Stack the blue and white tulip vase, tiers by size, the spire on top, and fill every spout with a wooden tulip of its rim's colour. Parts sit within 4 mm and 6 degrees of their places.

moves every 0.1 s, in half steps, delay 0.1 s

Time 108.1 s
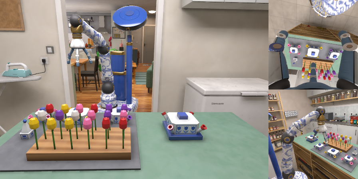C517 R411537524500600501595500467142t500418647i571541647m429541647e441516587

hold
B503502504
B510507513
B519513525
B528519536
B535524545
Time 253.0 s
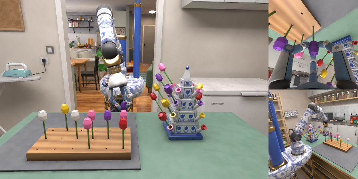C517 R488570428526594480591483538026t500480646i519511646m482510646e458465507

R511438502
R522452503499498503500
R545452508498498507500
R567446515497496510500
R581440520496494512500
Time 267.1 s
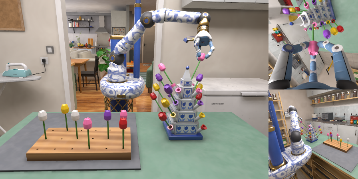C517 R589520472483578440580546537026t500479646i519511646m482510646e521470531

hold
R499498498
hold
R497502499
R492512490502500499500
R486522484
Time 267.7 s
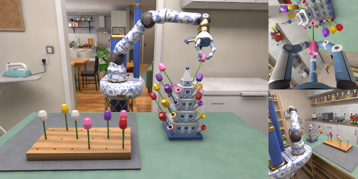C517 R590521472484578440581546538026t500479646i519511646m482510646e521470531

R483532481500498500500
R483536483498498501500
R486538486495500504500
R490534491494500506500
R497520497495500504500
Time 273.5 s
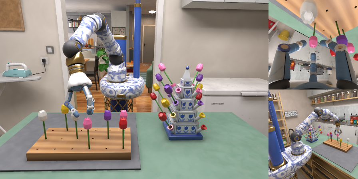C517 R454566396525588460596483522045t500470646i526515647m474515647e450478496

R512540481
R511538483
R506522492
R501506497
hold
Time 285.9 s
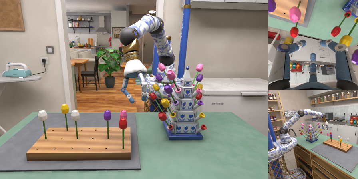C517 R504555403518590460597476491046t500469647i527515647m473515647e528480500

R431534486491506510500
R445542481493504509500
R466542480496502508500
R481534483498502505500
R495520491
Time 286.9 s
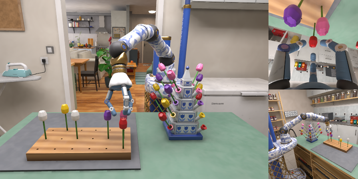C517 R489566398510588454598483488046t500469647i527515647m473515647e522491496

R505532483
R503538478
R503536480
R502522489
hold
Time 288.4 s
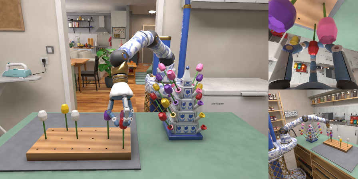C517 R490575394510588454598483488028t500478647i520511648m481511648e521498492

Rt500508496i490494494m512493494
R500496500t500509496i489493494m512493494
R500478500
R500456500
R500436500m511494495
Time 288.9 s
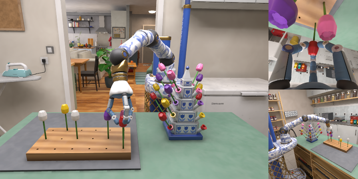C517 R490572394510588454598483488027t500478646i519511646m482510646e521498492

R502426499
R516436498501500502500
R534450494503500503500
R559450488506502504500
R579442485509504507500
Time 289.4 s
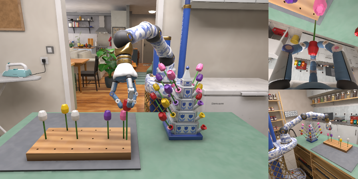C517 R495555393508589456598485488027t500478646i519511646m482510646e525492493

R592440485512504511500
R597442485513504512500
R600452490515504514500
R605460497516504516500
R609476504516504516500
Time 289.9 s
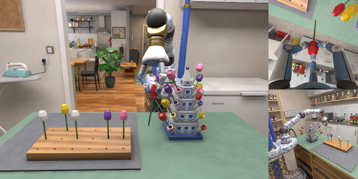C517 R520541389496594466598498483027t500478646i519511646m482510646e542487489

R610494512516504516500
R609510521514502516500
R607520528514502514500
R604526531512502511500
R602532530510502509500e572494511
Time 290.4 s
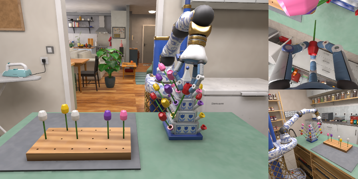C517 R549542394482596479597514481027t500478646i519511646m482510646e562485489

R602534530510500509500
R604536531510500509500
R602538530507500508500
R600538531506500506500
R598538531506502506500
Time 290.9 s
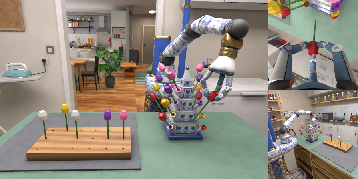C517 R577551403473595486595524482027t500478646i519511646m482510646e580485491

R591538530506502506500
R572532524
R546526518503500501500i490494496m510493495
R520514510
hold
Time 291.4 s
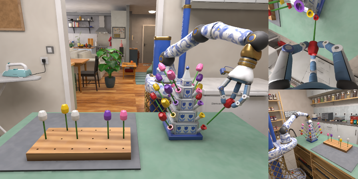C517 R596560409469595490594529482027t500478646i519511646m482510646e592490493

R501500502
hold
R498502501
R494516502503500503500
R491530505507500508500
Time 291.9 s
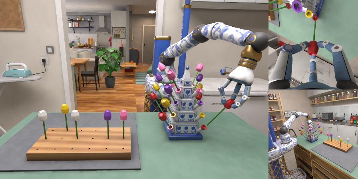C517 R596561409469595491594529482027t500478646i519511646m482510646e592490493

R492540507510500509500
R490544508510500509500
R488540508507500508500
R491534510505500507500
R496520506504500505500
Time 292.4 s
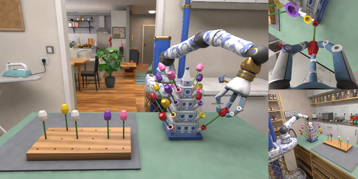C517 R593572412461592498591538484027t500478646i519511646m482510646e594497490

R499508503
hold
hold
Rt500507498i492495497m508495497
R499502498t500502499i497498499m503498499
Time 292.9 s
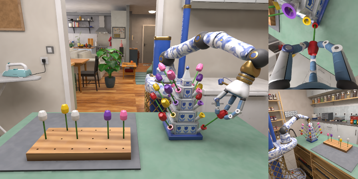C517 R593573412460592499591540485027t500478646i519511646m482510646e595499489

Rt500499500i501500500m499500500
Rt500499500i501501500m499501500
Rt500498500i502501500m499501500
R501496502t500498500i502501500m498501500
R507480502t500495500i505503500m495503500
R515462501t500494500i506503500m494504500
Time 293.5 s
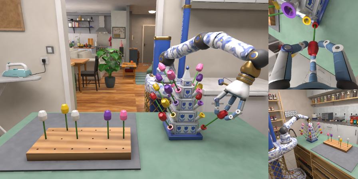C517 R593573412460592499591540485032t500476647i521512647m480512647e595499489

R517454500t500495500
R513452502
R489450506496502499500i501501500
R463446509492506496500
R438436516488510496500
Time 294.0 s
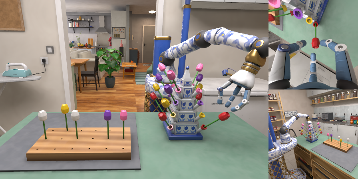C517 R595562413460592498591539484045t500469647i527515647m474515647e595495491

R423430516486512496500
R419426518486512496500e470424547
R417428517486514496500t500499500i501500500m499500500
R415432517484514497500
R410434517484514497500
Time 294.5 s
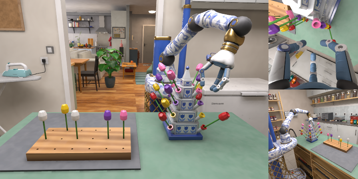C517 R575543417463593490590532470046t500469647i527515647m473515647e586474503

R408438515482516496500
R407442514482516496500
R403448513482516496500
R398456512481518494500
R396466513481518494500
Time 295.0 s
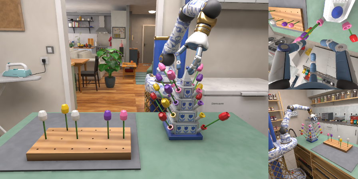C517 R550527421465591479585522452047t500469647i528515647m473515647e575461515

R394478512481518494500
R393492508481518494500
R390506507482518496500
R392522506483516495500
R396532505485514495500
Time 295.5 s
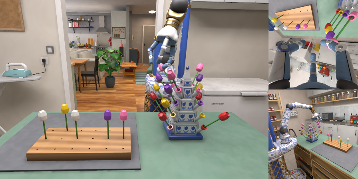C517 R521523423466589469576507436047t500468647i528515647m473515647e564456520

R398540504488514496500
R400546505488512496500
R402550505490510495500e465518474
R403552507492510496500
R404552504492510496500
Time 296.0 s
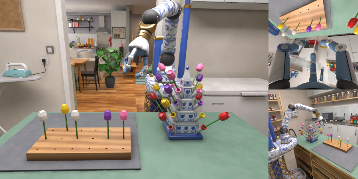C517 R493534425467587463568495427047t500468647i528515647m473515647e555459516

R403552507492508496500
R401552507495508498500
R403552507495506498500
R403550507494506496500
R401548509496506495500
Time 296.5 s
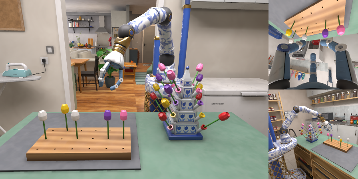C517 R466549426466586461562489422047t500468647i528515647m473515647e539468508

R401546509497506497500
R401546509497506497500
R401542509497504497500
R405540508497504499500
R425532503496504499500
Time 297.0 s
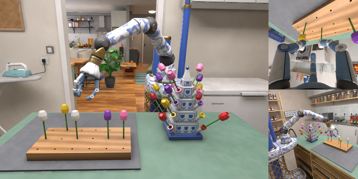C517 R439561429468586461556484419047t500468647i528515647m473515647e518483504

R451524500
R477512500
hold
hold
hold
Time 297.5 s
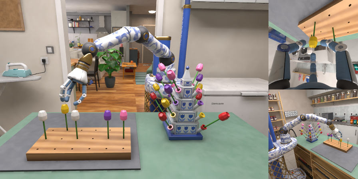C517 R427567430468586460555483418047t500468647i528515647m473515647e509493504

R495514491
R488530483
R485538482
R486534484
R492520490501500502500
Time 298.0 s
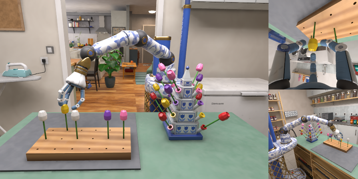C517 R424572427468586460555483418047t500468647i528515647m473515647e507499502

R499508496
hold
Rt500503500i497499500m503498500
Rt500505500i495498500m505497500
Rt500505500i495498500m505497500
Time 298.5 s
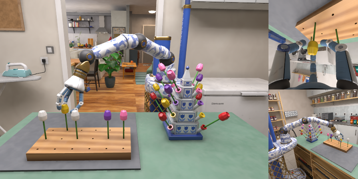C517 R424575426467586461555483418046t500469647i527515647m473515647e506502501

Rt500505500i495497500m506497500
Rt500505500i495497500m506497500
Rt500505500i495497500m505497500
Rt500505500i495497500m506497500
Rt500502499i497498498m504498498
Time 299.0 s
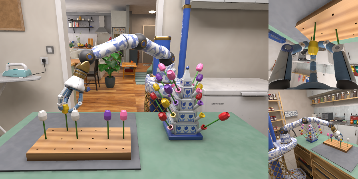C517 R424575426467586461555483418030t500477647i520512647m481511647e506502501

Rt500505497i493496496m508495495
Rt500508496i489493494m512493493
R500496500t500509496
R500480500i489494495
R499458498
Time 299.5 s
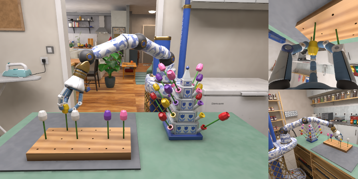C517 R424575426467586461555484418027t500478646i519511646m483510646e506502501

R499434498
R504420499
R519422500497498499500
R540432499
R565438498495496498500e553422511
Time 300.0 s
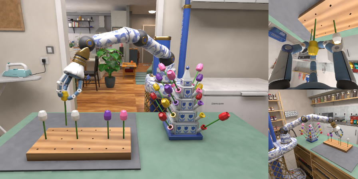C517 R425558426467585460555483418027t500478646i519511646m483510646e508496503

R585440494493492498500
R591444493493492498500
R593448493495492498500
R596452490495492498500
R595454488495492498500
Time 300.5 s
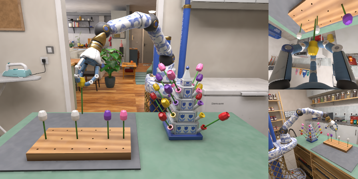C517 R447542424471583453560477423027t500478646i519511646m483510646e524474508

R595454488495492498500
R597456485495492498500m510493496
R598458483495490498500
R597462481497490497500
R596464479497490499500
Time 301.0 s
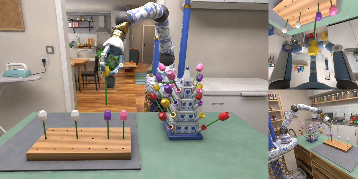C517 R474530419476581446565472429027t500478646i519511646m482510647e538462516

R598466478497490499500
R600468476498490501500
R601472473501492502500
R603478472501492504500
R603484472503490503500
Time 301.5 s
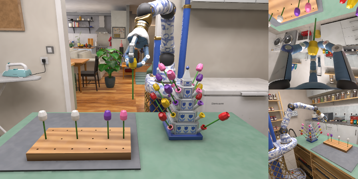C517 R501521413480579443571472436027t500478646i519511646m482510647e549457521

R601490473506490504500e543502489
R603496474509490507500
R606506476512490509500
R605514480514492510500
R605522484517494513500
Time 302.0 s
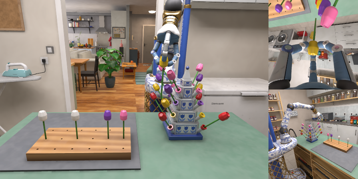C517 R529519405480582446578480441027t500478646i519511646m482510647e561458518

R604528489520494514500
R602534494520494514500
R599538499520494514500
R599542505522496515500
R599544510522496515500
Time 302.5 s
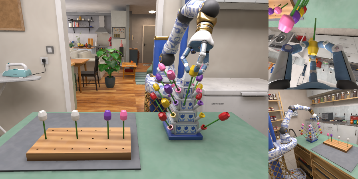C517 R557527403472587460583501444027t500478646i519511646m482510647e574465510

R596546513520498516500
R595546517520498516500
R595548522522496514500
R586548523519498512500
R562538521514498510500
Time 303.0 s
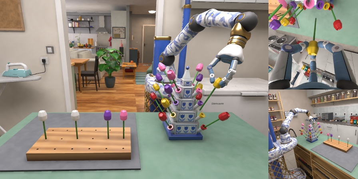C517 R584540408460589477582525449027t500478646i519511646m482510647e590478501

R540528518511500507500
R519514510505500502500
hold
hold
hold
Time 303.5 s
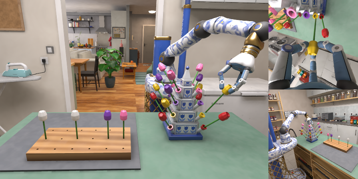C517 R594546412455588484581533452027t500478646i519511646m482510647e596485499

R500500500
R498508501503500501500
R492524503506500506500
R489538504507500508500
R489544506508500510500i490493495m510493495
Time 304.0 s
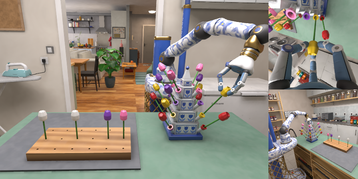C517 R592550412452587487580537453027t500478646i519511646m482510647e596486498

R491542510507500508500
R491540510507500508500
R492528507
R497512503503500501500
hold
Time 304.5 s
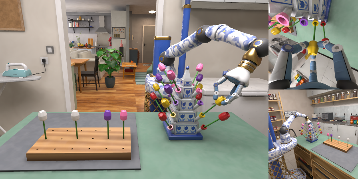C517 R590560414447584491578544455027t500478646i519511646m482510647e598491496

hold
R500500500t500506498i492495497m508495497
Rt500502499i497498499m503498499
R500500500t500499500i501500500m499500500
Rt500499500i501501500m499501500
Rt500498500i502501500m499501500
R500498500t500498500i502501500m498501500
R509484501t500495500i505503500m494503500
R520466503t500493500i506504500m492505500
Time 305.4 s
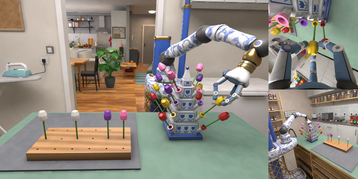C517 R590560414447584492578544455032t500475646i521512647m480511647e598491495

R524458507t500495500
R517456507
R490458508497500499500t500499500
R459456510494500496500e483444531
R431448514492498490500e467422544
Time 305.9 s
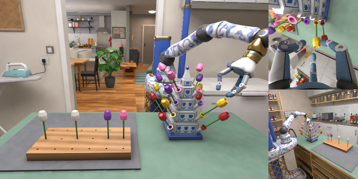C517 R593549415447585491578544455047t500469646i527516647m473516647e598488497

R414444515490498489500i499500500m502499499
R406444516489498487500t500501500i499499500m501499499
R404446517488498485500
R402448515486498486500
R400452516486498486500
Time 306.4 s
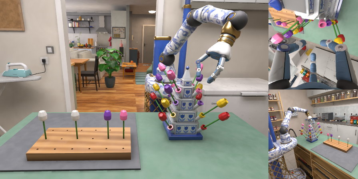C517 R571535419458589482583530453046t500469646i527515647m474515646e585467511

R400456516486498484500
R397460515484496484500
R394470512483496483500
R391482509484498480500
R392500506485498482500
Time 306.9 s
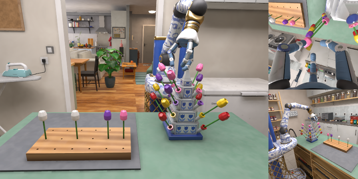C517 R543524423472590467587510452045t500469646i526515647m474515646e568455524

R394520501486496484500
R399540497486498486500
R404554493489498487500
R411562489492498490500
R415570487495498491500
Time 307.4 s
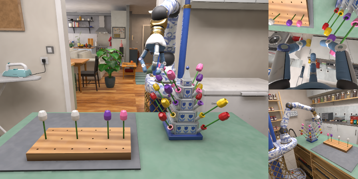C517 R516531423487589456588490454045t500469646i526515647m474515646e555455524

R419574486
R419572486499500496500
R418570484499500496500e447544453
R418570484
R418568484
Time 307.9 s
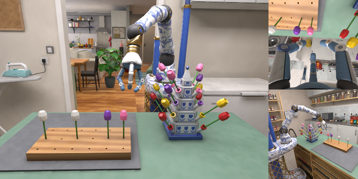C517 R493550419493588454588484455045t500469646i526515647m474515646e540465511

R422564483500500500500
R440552485
R460536489
R483516493501500502500
hold
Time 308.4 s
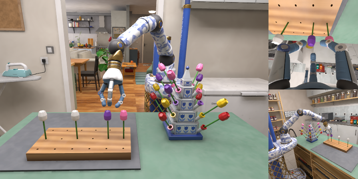C517 R474566416493588454588483455045t500469646i526515647m474515646e526478503

R502500499500500500500
hold
R499504498
R501516491
R498532484
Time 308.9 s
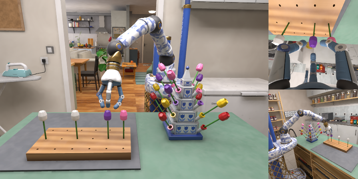C517 R474567415493589454588484455045t500469646i526515647m474515646e526479502

R496538478
R495536480
R498522488
hold
hold
